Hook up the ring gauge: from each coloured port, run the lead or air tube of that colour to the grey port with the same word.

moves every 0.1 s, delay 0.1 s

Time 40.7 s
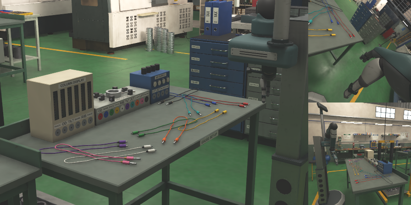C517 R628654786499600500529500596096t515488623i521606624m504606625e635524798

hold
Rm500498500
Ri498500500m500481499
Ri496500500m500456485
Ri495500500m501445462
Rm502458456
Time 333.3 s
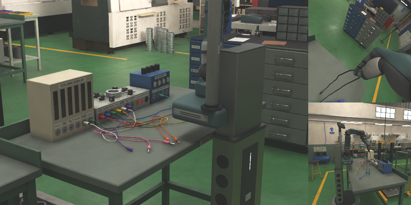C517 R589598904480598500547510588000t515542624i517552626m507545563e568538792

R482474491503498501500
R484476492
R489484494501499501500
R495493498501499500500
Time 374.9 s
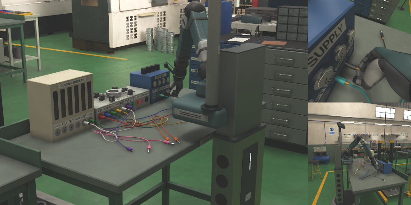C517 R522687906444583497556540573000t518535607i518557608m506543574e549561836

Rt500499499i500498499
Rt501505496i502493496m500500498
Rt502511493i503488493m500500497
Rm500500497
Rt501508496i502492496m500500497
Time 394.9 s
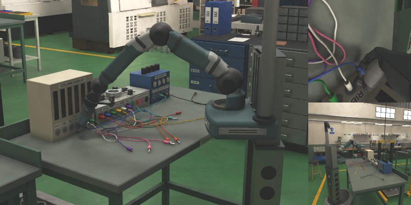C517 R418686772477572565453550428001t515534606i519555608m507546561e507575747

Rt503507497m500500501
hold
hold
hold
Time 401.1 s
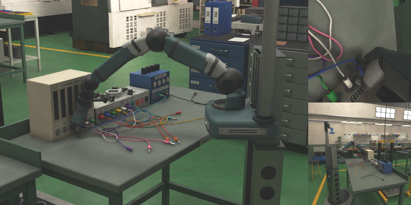C517 R416687774489577563456553428001t519535606i519556608m507546562e504582749

hold
hold
R496496502500501498500i505477481
R494496504499501496500
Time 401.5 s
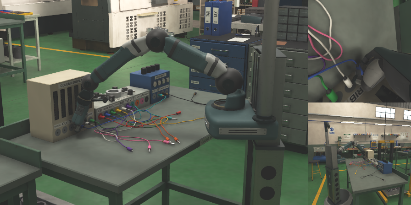C517 R416687774490577563456553428001t519535606i519556608m507546562e504582749

R492496505499501496500
R491496506499501498500
R489496507i505478482
R490497507
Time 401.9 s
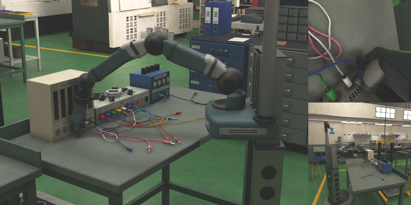C517 R415686775496578562458555428001t519535606i519556608m507546562e502586749

R491496507500500501500
R491496506
hold
R492496506
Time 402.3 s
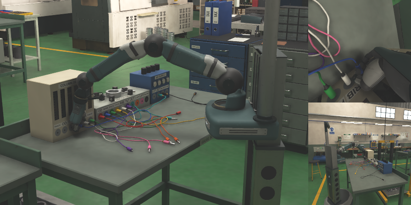C517 R414687776496578562459555427000t521536605i519556608m507546562e501588750

Rt500516491i504482488
R495497502t500506497i501493496
R497497500500500501500t500499500i500501500
R498497499500500500500t499496500i500502500
R499498498t499494500i500503499
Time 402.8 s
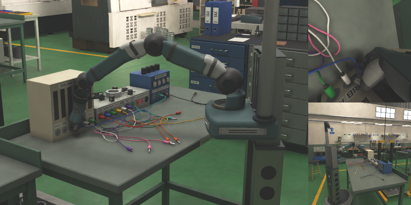C517 R414686776495578562459555427002t522535605i518558609m507546562e501587750

R500499499t497490502i499509499m500501504
R500499499t497494501i499510498m500499507
Rt497498501i499506499m499498511
Ri499501500m499499508
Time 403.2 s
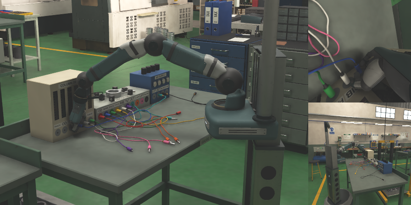C517 R414686776496578562459555427015t519526606i518567607m507545567e501586749

Ri500499501m499499509
Rt499501500m500500504
R501501501i500499500m500500501
hold
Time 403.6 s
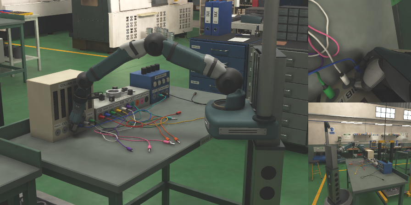C517 R414686775496578562459555427013t518527606i517567608m506543576e501586749

hold
Rm500500499
hold
Rt499500501
R501495496t499499501i500501500
R504487488499500500500
R510478481t500499500
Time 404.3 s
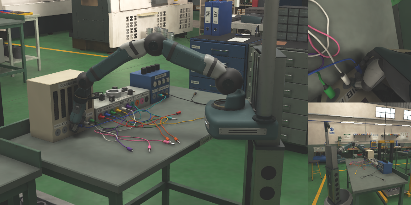C517 R414685775496578562459555427013t517527607i517567608m506544574e502586749

R518471477
R523470476497506498500
R524475475493517494500
R520484477492526491500
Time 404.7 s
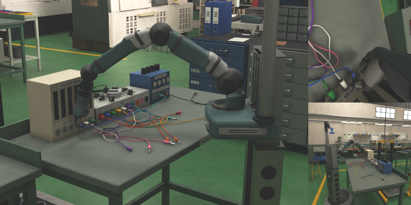C517 R421674766498580560457553427014t517527607i517568608m506544574e508574745

R515491480492530489500
R512495483493531489500
R512497485495532489500
R512497485496533488500
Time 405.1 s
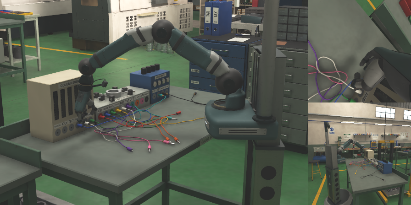C517 R430669756532584544437554444014t517526607i517568608m506544574e509572742

R512497486498533488500
R513497486499532488500
R514497487501532488500
R514498487502532489500
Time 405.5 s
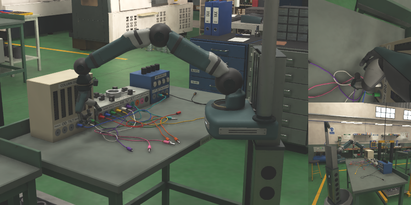C517 R437668749562577518427564475014t517526607i517568608m506544574e506576741

R515500488504532488500
R515501488505532488500
R516501489506531488500
R517501489508531488500
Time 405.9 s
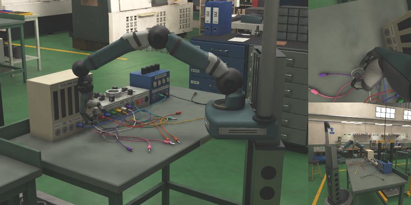C517 R443667742575565488437576513014t517526607i517568608m506544574e505578741

R517502489509531488500
R517503489511530487500
R518504489512529487500
R519505489513528487500
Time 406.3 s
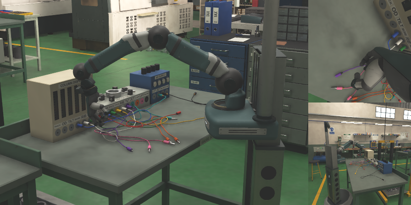C517 R451667737574554461465581547014t517526607i517568608m506544574e505578740

R519505489515528487500
R519506488517527487500
R519507488518526487500
R520507489519525488500
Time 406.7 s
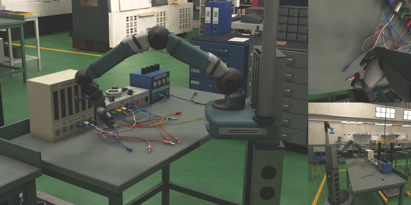C517 R459670731564552443505571571014t517526607i517568608m506544574e505578738

R520507489521524488500
R520506488522522488500
R520507488524521487500
R519510488525520488500
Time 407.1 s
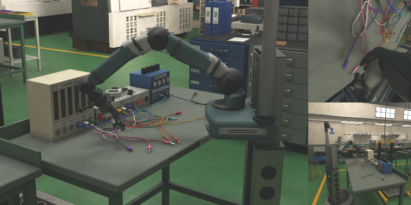C517 R467673726553560440543542580014t517526607i517568608m506544574e505578734

R519517489526517489500
R515523492521513492500
R508527496513507495500
R503523498506503498500
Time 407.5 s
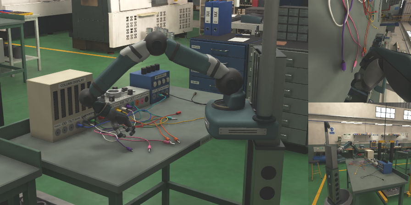C517 R475680722549572450567505574014t517526607i517568608m506544574e502583729

R501512500
R501503500500500500500
hold
hold
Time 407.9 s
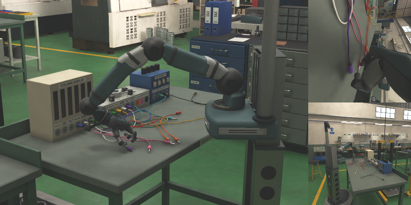C517 R476686722549573453569500572014t517526607i517568608m506544574e500587728

R500508501
R501517501
R501520500
R500517500
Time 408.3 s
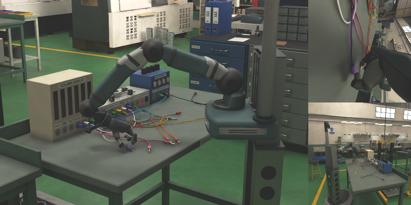C517 R476690722549573453569500572014t517526607i517568608m506544574e499590728

R500510500500500500500
hold
Rt501500500i500499500
hold
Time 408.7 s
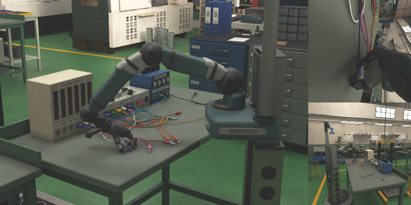C517 R476694722549573453569500572014t516527606i517568607m506544574e498593728

Rt501505500i500495500
hold
hold
Ri500496500
Ri501496500
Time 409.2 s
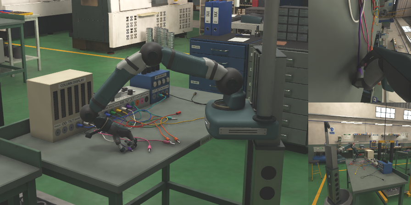C517 R476694722549573453569500572009t517531606i517566607m506543574e498593728

hold
Rt501502500i500496501
Rt501503500i500496501
Ri500496501
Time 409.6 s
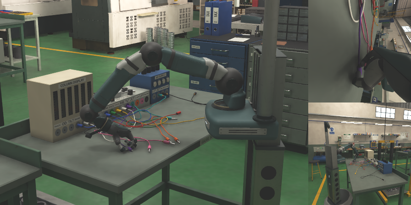C517 R476694722549573453569500572007t517532606i518563607m506543574e498593728

Rt501503500i501496500
Ri501495500
hold
Rt501501499i501497499
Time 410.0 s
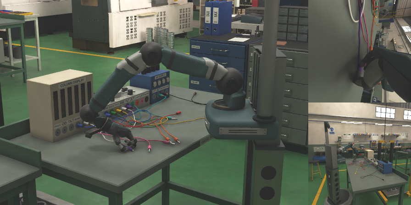C517 R476694722549573453569500572003t517535606i518561607m506543574e498592728

Rt502511494i502489494m500500498
Rt503520487i504481488m500500497
Rt504522486i504480487m500500497
Rt504523485i505479486m500500497
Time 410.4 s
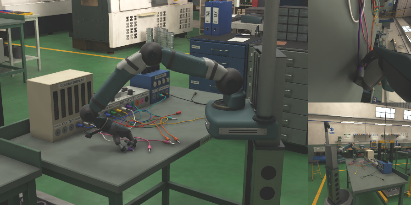C517 R476694722549573453569500572001t517535605i518560606m506543572e498593728

Rm500500497
Ri505478486m500500497
Rm500500497
hold
R500501500m500500497
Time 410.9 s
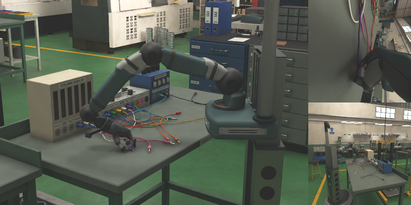C517 R476694722549573453569500572001t517536606i518560607m506544567e498592728

R500488500
R500472500499499500500m500500497
R499458501495497502500t503520486i504481488
R498452502490494504500t502517489i503485491m500501498
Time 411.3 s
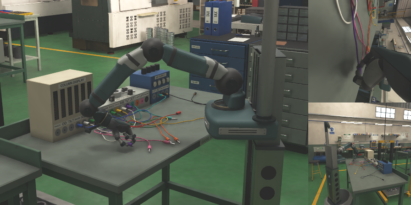C517 R476686722549573452569502573001t518536607i518559607m506544564e499588728

R496452503484489507500
R494454504479485510500t502519487i503483489m500501499
R492461504477481512500t503521485i503481487
R491469504478479513500t504523483i504479485
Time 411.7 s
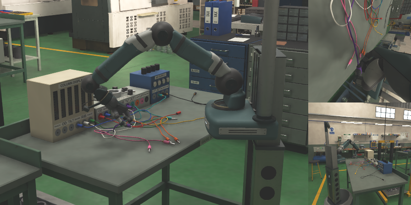C517 R474666723550566443553529580001t517536606i519559608m506545563e508572731

R490478504479478513500
R489485504481477513500t504525482i505477484
R489492504482475514500t503523483i505479486
R488496504483474514500t502520486i504482489
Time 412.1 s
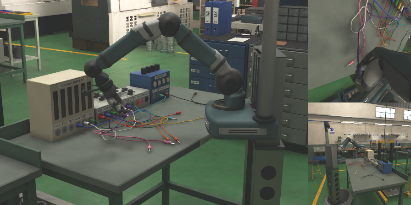C517 R469657724557558442516561577001t519536607i518559608m506545562e515564733

R487498504485474514500t502522484i504480487
R488500504487473514500t503524482i505479485
R488500504488472514500t503525481i505478484
R489499503490471514500
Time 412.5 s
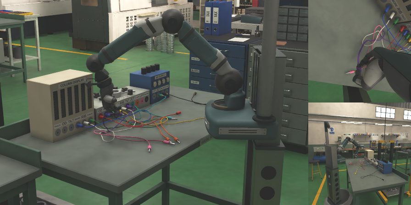C517 R464656727566560454473575560001t519536607i519559608m506545562e518561735

R489499503492471514500
R489498503493470514500
R489498503495470514500
R490499503496470514500
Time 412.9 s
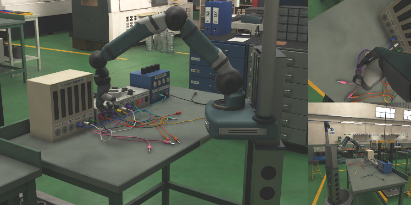C517 R460656729568569477437572530001t519536607i518559608m506545562e522558735

R491499503498469513500
R491498503499469513500
R491498503501470514500
R492499503502470514500
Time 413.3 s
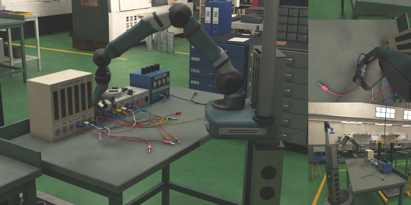C517 R455656731558582504418558494001t519536607i518559608m506545562e525555734

R492500504504469513500
R491501505505469513500
R488503507507470514500
R486505509508471514500
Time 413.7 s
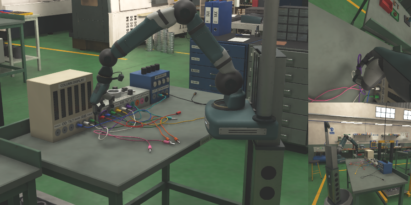C517 R450657734532590531419543459001t519536607i518559608m506545562e530551734

R483509512510472514500
R479514516512472514500
R473520521513475513500
R469525525513479512500
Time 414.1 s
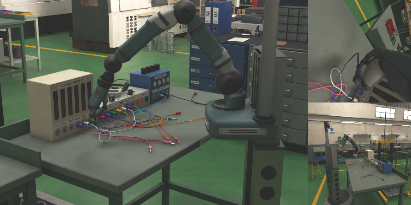C517 R440661741496586551434536434001t519536607i518559608m506545562e530551734

R468528528513483511500
R468528530512486509500
R470528529511489508500
R473529527509492506500
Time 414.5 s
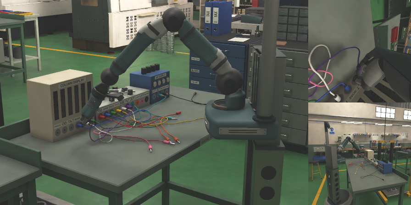C517 R425672753471574561446540426001t519536607i518559608m506545562e520559738

R477528522506495503500
R481526516504498501500
R483519513
R485511511501500500500t502524482i505479486
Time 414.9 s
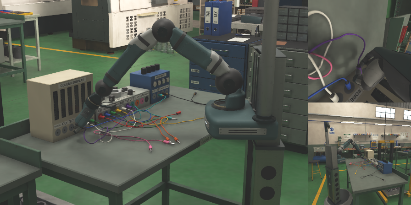C517 R416684762464567565449544426001t519536607i518559608m506545562e510571742

R492505507t501522484i504481488
Rt501519486i504483489
Rt501515489i503486492m500501499
Rt501512492i502489494
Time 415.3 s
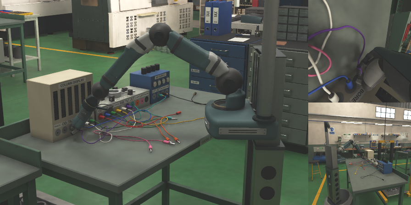C517 R413686764464567565449545426001t517536607i518559608m506545562e507575743

R499500500
Rm500500501
R499500500501499499500
R497499501502497498500
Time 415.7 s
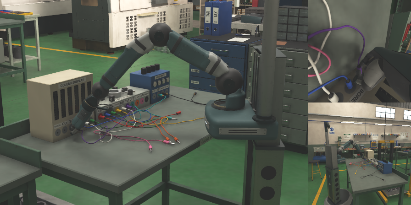C517 R412686764464567565449545426002t517535606i518559608m506546562e507575743

R495499502502497498500
R494500504501498498500
R495500504501499499500
Rt501514492i502488494
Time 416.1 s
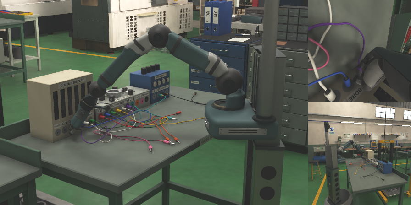C517 R410685765464566566453548426002t517535606i518559608m506546563e506577744

Rt501516490i503485491
Rt502519489i504483490
Rt502521487i504481488
R498501501t503524484i505478485
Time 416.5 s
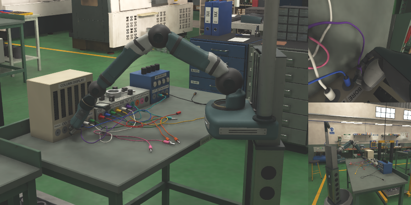C517 R410685766464566566454548426002t517535606i518559608m506546563e506577744

R496500504501499501500t503525482i505477483
R494500506
R493500507501499501500
R491500507501499501500
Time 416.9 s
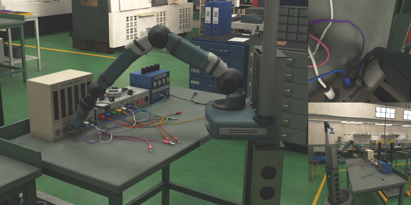C517 R410685766462565566454549426002t517536606i519559608m506546563e505578744

R489500508501500501500
R490500508t504524483
hold
hold
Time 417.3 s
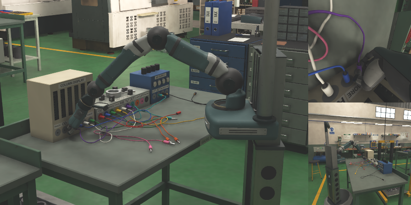C517 R407685768462564567454550426001t518536605i519560608m506546563e505579745

R498499502t502518489i503481488
R499500500500500500500t501507497i501493497
R500499499t500499500i500501500
R500499499t500496501i500503500
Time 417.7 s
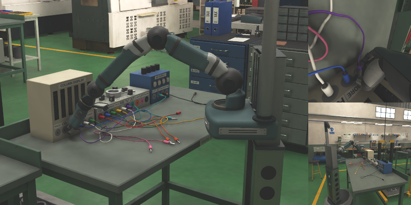C517 R407685768461564567455550426001t518536606i519560609m506546563e505579745

R500500499500500500500t500494501i500505500
Rt499491501i498507499m500499505
Rt499494501i498505499m500499506
R500500499t500497500m500500506
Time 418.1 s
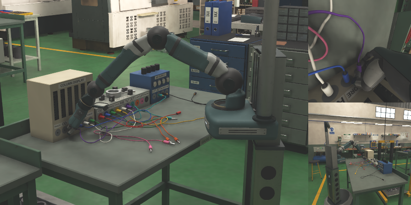C517 R407685768461564567455550426011t518529606i518566608m506545565e505579745

Rt500499500i500499500m500500506
Ri500499500m500499505
R504496497t500499500i500501500m500499504
R509490489499500500500i500501500
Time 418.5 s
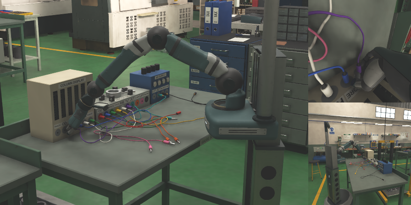C517 R408685767461564566455550426013t518527607i517567608m506544572e505579744

R515483482498500500500
R521477478498500500500m500500501
R526475488498501501500
R529477505498505501500
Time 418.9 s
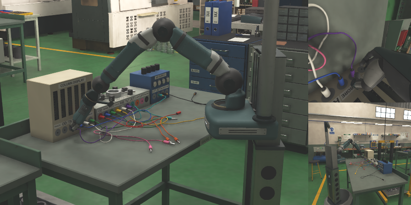C517 R415677760461565565455547425014t518527607i517568608m506544574e510570741

R528484524497509502500
R524494538497512503500
R522500546498513503500
R523502548498513503500
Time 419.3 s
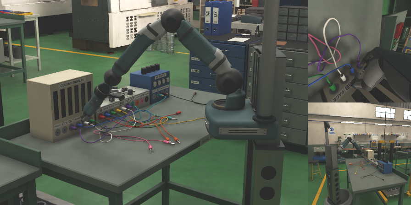C517 R427672771467567567442542430014t518527607i517568608m506544574e519561744

R525502547498513503500
R527502546498514503500
R529501545498514504500
R530501544499513504500
